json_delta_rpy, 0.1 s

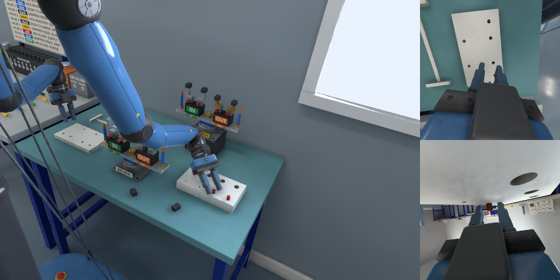R 405 -427 55, -41 -69 -60, 86 -50 0, 34. L 400 304 103, -10 -32 -94, -96 29 0, 25. Base. Camera -327 -715 779, 77 34 -55, 46 -88 10

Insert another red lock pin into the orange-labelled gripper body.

{"right": {"rotation": {"roll": 0.2, "pitch": 0.0, "yaw": 0.0}, "grip": 0.01}}
